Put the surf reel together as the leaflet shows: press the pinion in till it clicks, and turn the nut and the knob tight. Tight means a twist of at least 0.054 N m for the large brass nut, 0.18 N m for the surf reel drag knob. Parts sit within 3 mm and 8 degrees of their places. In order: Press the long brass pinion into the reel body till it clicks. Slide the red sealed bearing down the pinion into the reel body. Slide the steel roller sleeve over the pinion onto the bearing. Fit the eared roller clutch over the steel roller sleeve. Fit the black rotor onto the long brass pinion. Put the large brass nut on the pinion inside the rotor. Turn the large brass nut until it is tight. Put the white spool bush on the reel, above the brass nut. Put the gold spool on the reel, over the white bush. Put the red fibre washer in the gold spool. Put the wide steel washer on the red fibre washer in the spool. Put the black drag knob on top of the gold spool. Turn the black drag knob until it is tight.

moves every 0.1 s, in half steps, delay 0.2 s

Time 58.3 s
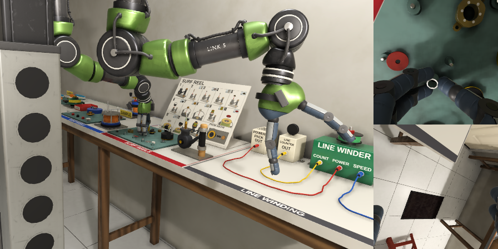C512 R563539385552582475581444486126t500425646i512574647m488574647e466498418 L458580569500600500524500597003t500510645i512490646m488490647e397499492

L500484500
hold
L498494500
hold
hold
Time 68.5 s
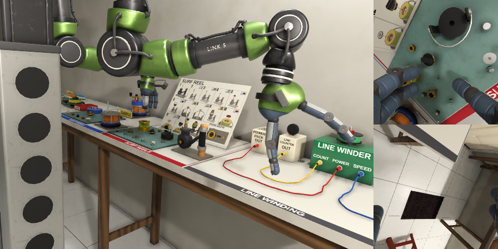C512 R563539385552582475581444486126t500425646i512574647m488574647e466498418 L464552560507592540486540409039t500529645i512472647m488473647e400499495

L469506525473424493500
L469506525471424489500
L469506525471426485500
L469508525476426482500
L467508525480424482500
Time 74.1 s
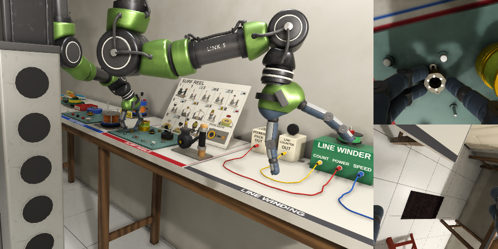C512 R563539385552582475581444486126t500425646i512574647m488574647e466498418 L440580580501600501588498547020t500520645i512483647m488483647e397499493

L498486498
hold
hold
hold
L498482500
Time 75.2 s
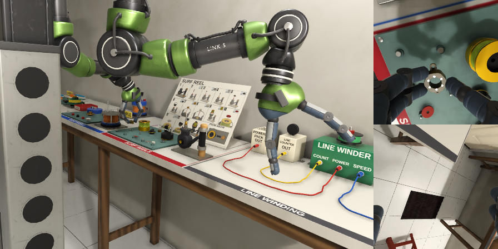C512 R563539385552582475581444486126t500425646i512574647m488574647e466498418 L441568580501600501589498545020t500520645i512483647m488483647e396499491

L522456480498566500500
L526472478498574500500
L526482476498578502500
L529488475500580502500
L529490475501580506500
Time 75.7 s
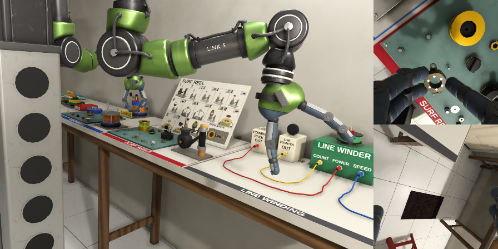C512 R563539385552582475581444486126t500425646i512574647m488574647e466498418 L445556577501600500600499507020t500520645i512483647m488483647e397499494

L529492475503580508500
L529492475505578513500
L527490474510576517500
L527490472516574522500
L527490472522574522500
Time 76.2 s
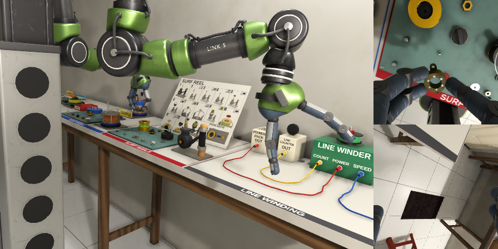C512 R563539385552582475581444486126t500425646i512574647m488574647e466498418 L451554572497600503586504449020t500520645i512483647m488483647e401498501

L527492472524574520500
L525492474527574517500
L525492474525574512500
L523492474525574508500
L523492472522576504500
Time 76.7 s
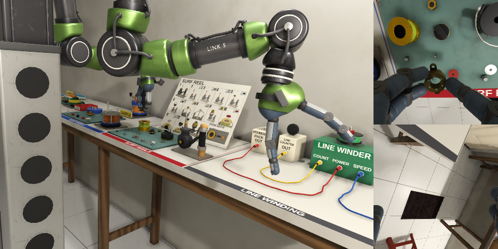C512 R563539385552582475581444486126t500425646i512574647m488574647e466498418 L457552566488597523544526414020t500520645i512483647m488483647e403498500

L523492472520578502500
L523492474518578500500
L522490476514578497500
L522492476510578497500
L524490476508580497500
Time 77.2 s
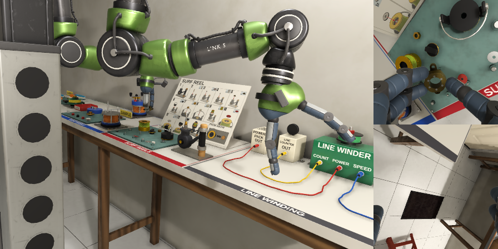C512 R563539385552582475581444486126t500425646i512574647m488574647e466498418 L462550562502591541495541409020t500520645i512483647m488483647e399499494

L522492476506580497500
L522490476504580496500
L524490476502580496500
L524490478502582498500
L524490478502582498500
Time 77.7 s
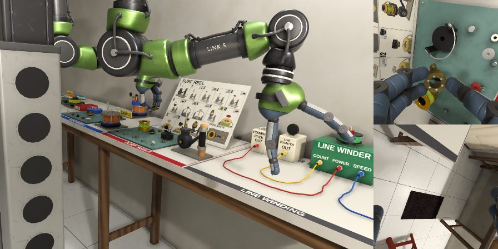C512 R563539385552582475581444486126t500425646i512574647m488574647e466498418 L469548556532587537443549434020t500520645i512483646m488483647e396499491

L526490478500582500500
L526490478500580502500
L528490479499580506500
L526492478499580508500
L528490479501580510500
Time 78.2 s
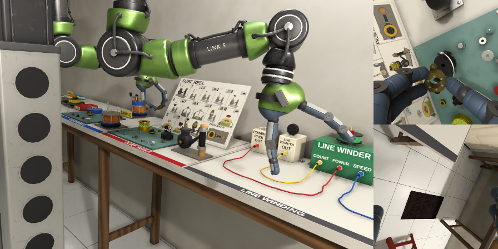C512 R563539385552582475581444486126t500425646i512574647m488574647e466498418 L475546551548587512416549479020t500520645i512483646m488483647e398499492

L526490478503580512500
L528490479504578517500
L528490479508578519500
L528490477512576521500
L528490477516576522500
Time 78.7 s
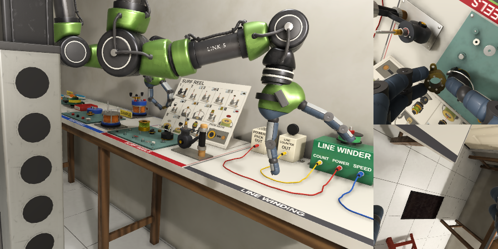C512 R563539385552582475581444486126t500425646i512574647m488574647e466498418 L481545546541590488414543527020t500520645i512483646m488483647e405498498

L528490477522574522500
L529490475526574523500
L529490475528572519500
L527490474529574515500
L525492474525574508500
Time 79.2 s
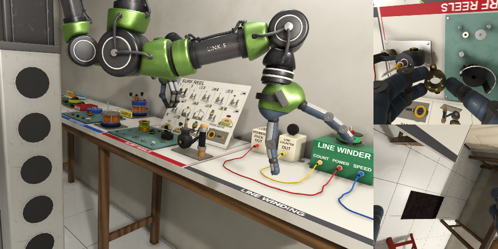C512 R563539385552582475581444486126t500425646i512574647m488574647e466498418 L487543541513598482442522578020t500520645i512483646m488483647e413497499

L525490474522576504500i500504499m500504499
L525490474516578502500
L527490474512580499500
L527492474508580499500
L526492476504580498500
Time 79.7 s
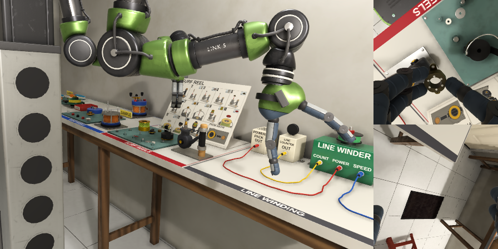C512 R563539385552582475581444486126t500425646i512574647m488574647e466498418 L493541536500600498493502600020t500520645i512483647m488483647e412497496

L526490476502580498500
L524490476500578498500
L522490476500574498500
L522490480500568498500
L520494482500560498500
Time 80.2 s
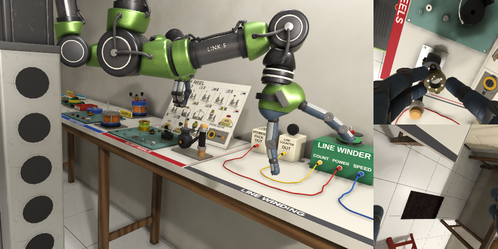C512 R563539385552582475581444486126t500425646i512574647m488574647e466498418 L499539531500600501547499588020t500520645i512483647m488483647e407498494

L515500485500550498500
L509512489500534500500
L503522494500520500500
L498520498
hold
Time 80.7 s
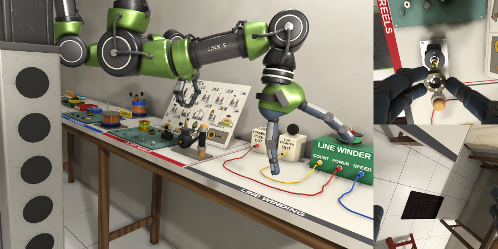C512 R563539385552582475581444486126t500425646i512574647m488574647e466498418 L504539527501600501583498556020t500520645i512483647m488483647e406498494

L498502500
L498500500498500500500
hold
hold
L498510500
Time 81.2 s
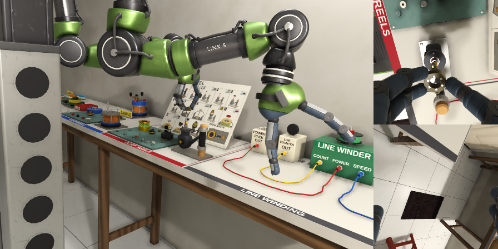C512 R563539385552582475581444486126t500425646i512574647m488574647e466498418 L504542526501600501585499553020t500520645i512483647m488483647e406498494

L498522500
L496538500
L496548500
L496554500
L498554498
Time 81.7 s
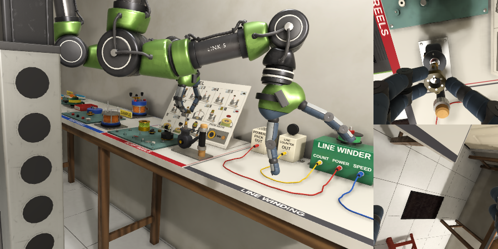C512 R563539385552582475581444486126t500425646i512574647m488574647e466498418 L505544526501600500585499553020t500520645i512483647m488483647e406498494

L498542498
L498530498
L498520500
L498514500
hold
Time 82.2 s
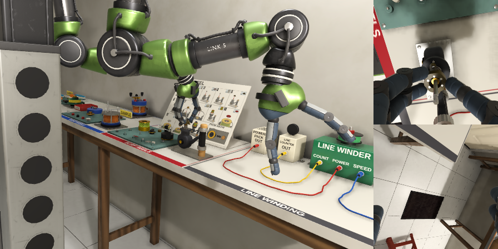C512 R563539385552582475581444486126t500425646i512574647m488574647e466498418 L504555526501600500585499553020t500520645i512483647m488483647e405498494

L498502500
hold
hold
L498506500
L498512500
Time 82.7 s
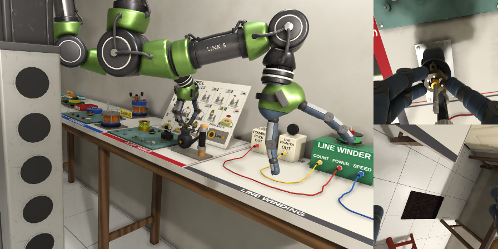C512 R563539385552582475581444486126t500425646i512574647m488574647e466498418 L504557526501600500585499553020t500520645i512483647m488483647e405498494

L498516500
L498512500
L496508500
hold
L496502500
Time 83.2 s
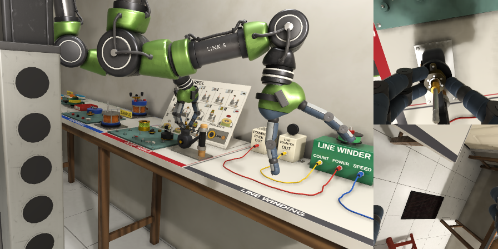C512 R563539385552582475581444486126t500425646i512574647m488574647e466498418 L504560526501600500585499553020t500520645i512483647m488483647e406498494

hold
hold
hold
hold
Li500504499
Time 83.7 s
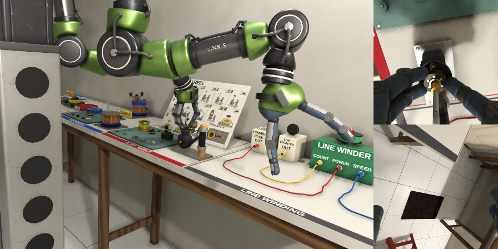C512 R563539385552582475581444486126t500425646i512574647m488574647e466498418 L504560526501600500585499553020t500520645i512483647m488483647e405498494

Lt500498499i500502499m500502499
Lt500501500i500499500m500499500
Lt500502500i500498500m500498500
Lt500503500i500497500m500497500
Lt500504500i500496500m500496500
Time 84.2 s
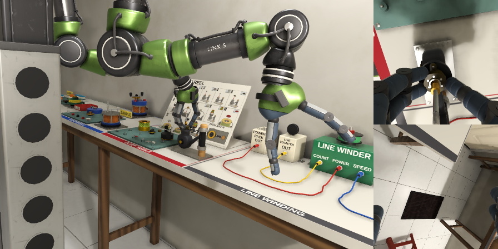C512 R563539385552582475581444486126t500425646i512574647m488574647e466498418 L504560526501600500585499553021t500521645i512482647m488482647e405498494

Lt500508500i500489500m500489500
Lt500516500i500479500m500478500
Lt500522501i500468499m500468499
Lt500526500i500471499m500471499
Lt500517500i500483500m500484500
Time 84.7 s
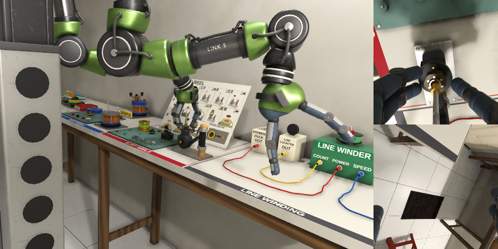C512 R563539385552582475581444486126t500425646i512574647m488574647e466498418 L504560526501600500585499553041t500530645i512472647m488472647e405498494

Li500494500
hold
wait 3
L498498500
L498490502500498500500
L496480504500496500500
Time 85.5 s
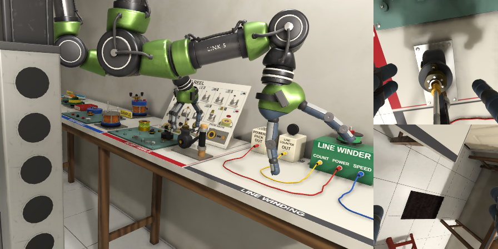C512 R563539385552582475581444486126t500425646i512574647m488574647e466498418 L504560526501600500585499553092t500554646i512445646m488445647e405498494

L491478513500486500500
L484486525500474500500
L476498538500460500500
L469506551500446500500
L462512561500436500500
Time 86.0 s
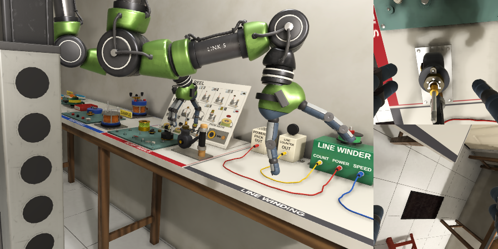C512 R563539385552582475581444486126t500425646i512574647m488574647e466498418 L503557529501600500579499561092t500554646i512445646m488445647e405498494

L459512568500428500500
L457514572500426500500
L455516572500424502500
L457516572500424502500
L459514570502426502500
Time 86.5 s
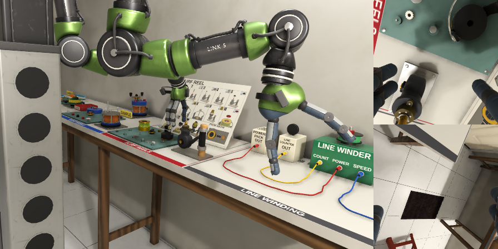C512 R563539385552582475581444486126t500425646i512574647m488574647e466498418 L495560543501600500540500592092t500554646i512445646m488445647e406498495

L462512565502432500500
L464510557502440500500
L472508545500452500500
L479506534500464500500
L486504521500478502500
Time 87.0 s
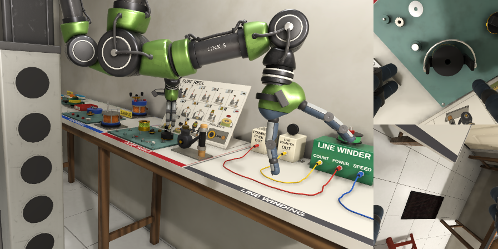C512 R563539385552582475581444486126t500425646i512574647m488574647e466498418 L487563557500600500489500599092t500554646i512445646m488445647e412497499

hold
hold
hold
L498500500
L498512500500500498500
L498524500500498498500
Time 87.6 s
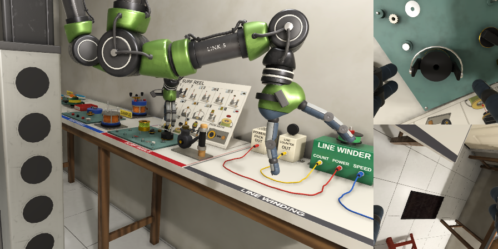C512 R563539385552582475581444486126t500425646i512574647m488574647e466498418 L485564561499600500476500597092t500554646i512445646m488445647e414497501

L498532500
L498532500
L498532500
L498532498
L498530498
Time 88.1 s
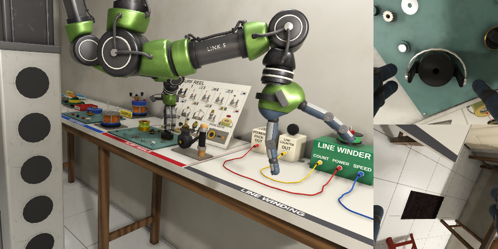C512 R563539385552582475581444486126t500425646i512574647m488574647e466498418 L485570561500600500475500597092t500554646i512445646m488445647e415496502

L498524498
L498514500
L498506500
hold
hold
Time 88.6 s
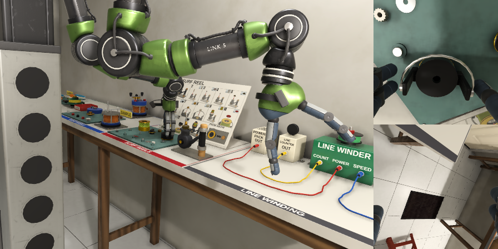C512 R563539385552582475581444486126t500425646i512574647m488574647e466498418 L485575561500600500475500597092t500554646i512445646m488445647e416496503

Lt500497500i500505500m500504500
Lt500496500i500506500m500505500
Lt500496500i500506500
Lt500496500i500506500m500505500
Lt500496500i500506500m500505500
Lt500496500i500506500m500505500
Lt500496500i500505500m500505500
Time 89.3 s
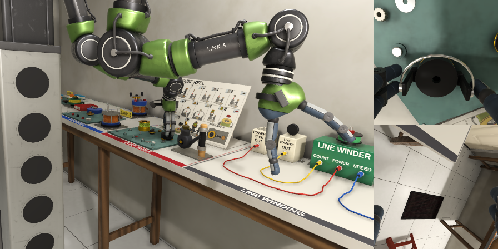C512 R563539385552582475581444486126t500425646i512574647m488574647e466498418 L485575561500600500475500597082t500550646i512452646m488450647e416496503

Lt500495500i500505500m500505500
Li500505500m500505500
Lt500501500i500501500m500505500
Lt500498500i500502500m500501500
Lt500493500i500505500m500504500
Lt500487499i500508500m500507500
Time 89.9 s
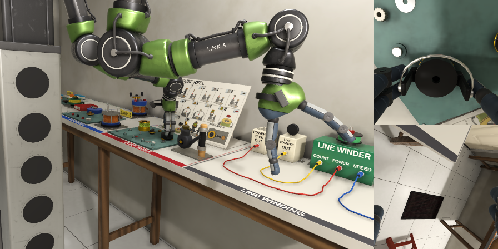C512 R563539385552582475581444486126t500425646i512574647m488574647e466498418 L485575561500600500475500597071t500546646i512458646m488458647e416496503

Li500509499m500508499
Lt500488499i500510499m500510499
L498496500i500511499
L498492500
L498484500
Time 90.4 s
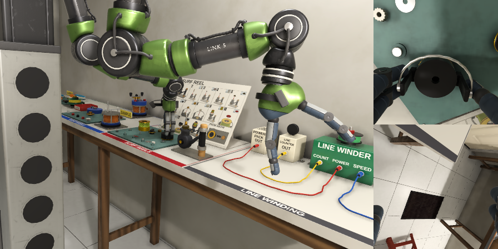C512 R563539385552582475581444486126t500425646i512574647m488574647e466498418 L485575561500600500475500597067t500543645i512459647m488458647e416496503

L498480500
L498480500
L498484500
hold
hold
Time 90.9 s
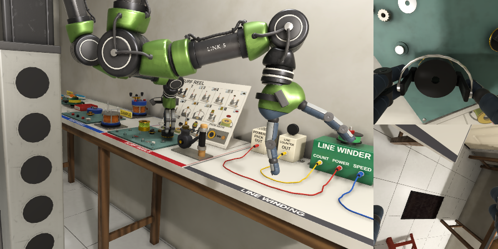C512 R563539385552582475581444486126t500425646i512574647m488574647e466498418 L485572561500600500475500597067t500543645i512459647m488458647e416496502

hold
L498482498500496500500
L500470496498490500500
L503464492498478498500
L505468486496464498500
L508470483494448497500
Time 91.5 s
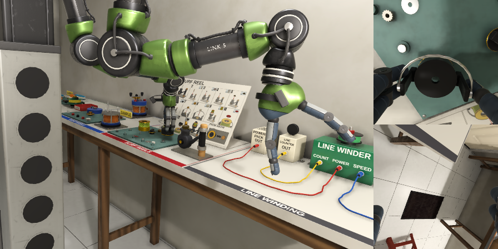C512 R563539385552582475581444486126t500425646i512574647m488574647e466498418 L485570561500600500474500597067t500543645i512459647m488458647e415496502

L510470479490436495500
L510470477487428491500
L510470477483426486500
L510468477482424480500
L508468477480426476500
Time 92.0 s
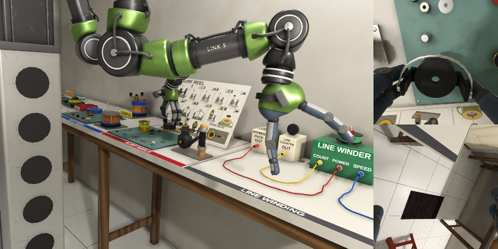C512 R563539385552582475581444486126t500425646i512574647m488574647e466498418 L487563557505600496439506579067t500543645i512459647m488458647e420495504

L506468475483426470500
L506470475485426468500
L506470475489426467500
L509468473493424469500
L509468471497424474500
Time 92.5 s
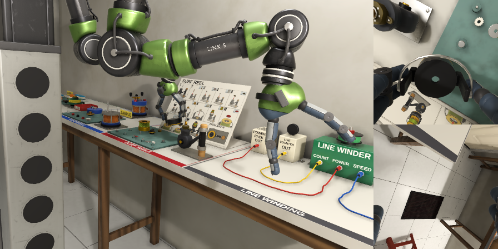C512 R563539385552582475581444486126t500425646i512574647m488574647e466498418 L490556552528596492410529532067t500543645i512459647m488458647e417496504

L511468471500422478500
L511468469502420482500
L513466469504418484500
L515466469505418488500
L515466469505418492500
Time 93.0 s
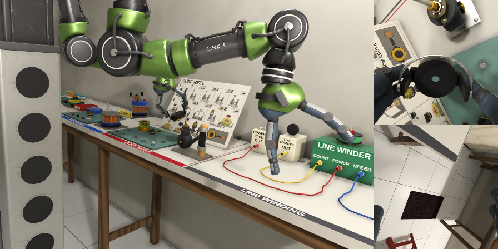C512 R563539385552582475581444486126t500425646i512574647m488574647e466498418 L493549546545588512414547479067t500543645i512459647m488458647e409498499

L515466469503418494500
L515466469502418496500
L517466471500418498500
L517466471500418500500
L517466471496418502500
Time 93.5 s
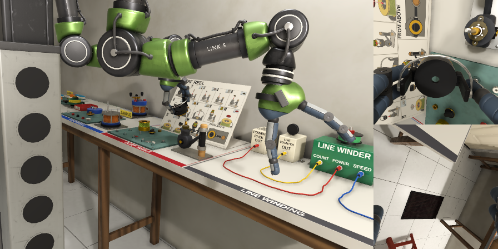C512 R563539385552582475581444486126t500425646i512574647m488574647e466498418 L496542540534585541445553435067t500543645i512459647m488458647e408498496

L517466471492418501500
L517466473486418501500
L514466475482420500500
L514466477476422498500
L512466479473424493500
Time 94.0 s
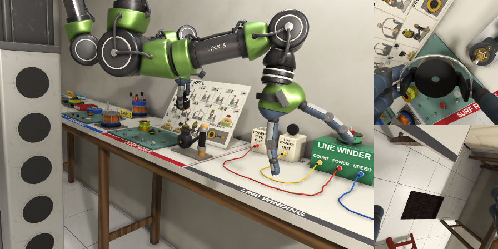C512 R563539385552582475581444486126t500425646i512574647m488574647e466498418 L500535534504587550492550414067t500543645i512459647m488458647e418496498

L512466481467426489500
L510470483465430485500
L508480485468438481500
L505494486472448481500
L501516488476460482500
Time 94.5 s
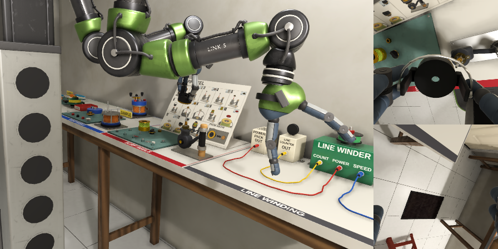C512 R563539385552582475581444486126t500425646i512574647m488574647e466498418 L503528529485595526545530416067t500543645i512459647m488458647e425494501

L501534492480472482500
L498544496483484484500
L498542500487492487500
L498528500
L496514500496500496500
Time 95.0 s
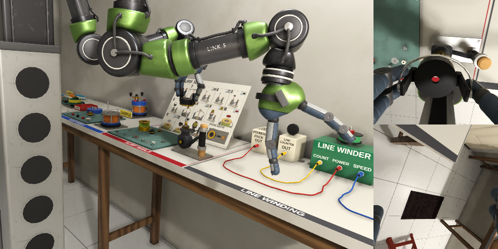C512 R563539385552582475581444486126t500425646i512574647m488574647e466498418 L504532526494600505570508429067t500543645i512459647m488458647e419496501

hold
L498498500500500498500
L498498500
hold
L496500500
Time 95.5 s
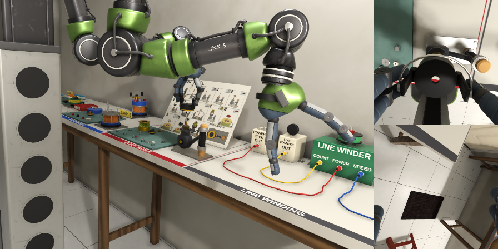C512 R563539385552582475581444486126t500425646i512574647m488574647e466498418 L504536526497600501571503430067t500543645i512459647m488458647e417496501

L496510500
L496524500
L498540500
L498552500
L498560500
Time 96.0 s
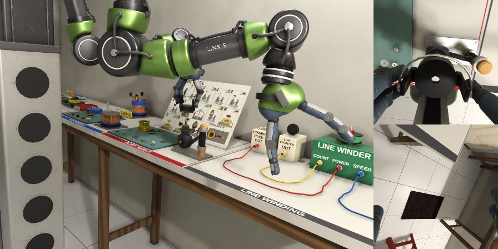C512 R563539385552582475581444486126t500425646i512574647m488574647e466498418 L504538526498600501571502430067t500543645i512459647m488458647e416496501

L496560498
L496548498
L496534500
L498522500
L498514500
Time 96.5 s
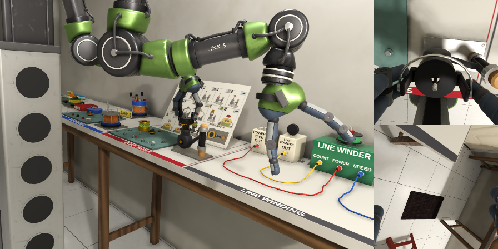C512 R563539385552582475581444486126t500425646i512574647m488574647e466498418 L504550526498600501571502430067t500543645i512459647m488458647e415497500

L498508500
hold
hold
hold
L498506500500500502500
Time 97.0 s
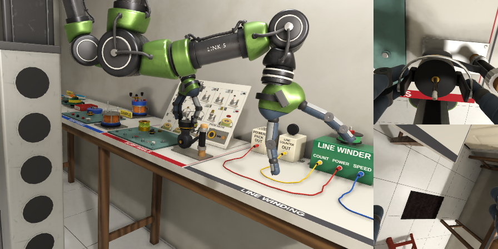C512 R563539385552582475581444486126t500425646i512574647m488574647e466498418 L504553526498600501571502430067t500543645i512459647m488458647e415497500

L498514500
L498516500
L498512500
L498506498
hold
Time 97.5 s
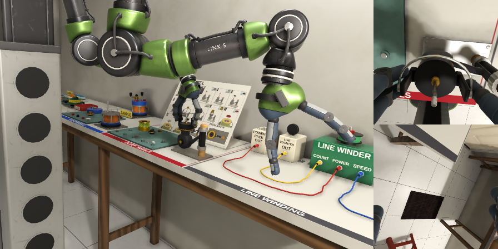C512 R563539385552582475581444486126t500425646i512574647m488574647e466498418 L504555526497600501571503430067t500543645i512459647m488458647e416496501

hold
hold
L498502500t500495500i500505500m500505500
Lt500501500i500500501m500500501
Lt500502500i500499500m500499500
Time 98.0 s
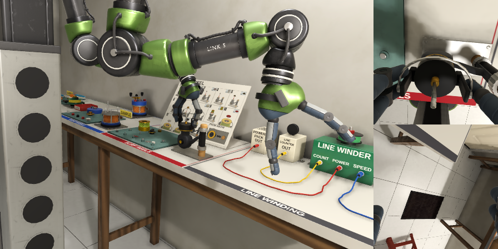C512 R563539385552582475581444486126t500425646i512574647m488574647e466498418 L505556526497600501571503430067t500543645i512459646m488458647e416496501

Lt500503500i500498500m500498500
Lt500504500i500496500m500496500
Lt500507500i500491500m500492500
Lt500507500
hold
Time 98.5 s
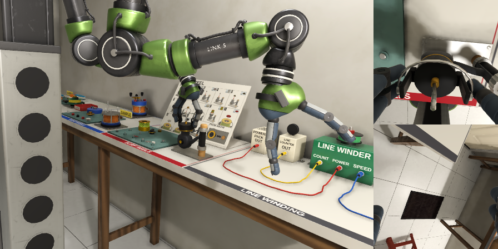C512 R563539385552582475581444486126t500425646i512574647m488574647e466498418 L505556526497600501571503430075t500547645i512455647m488454647e416496501

hold
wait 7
L498488500502500502500
L498472500505500507500
L498446498509500511500
L498422498511500511500
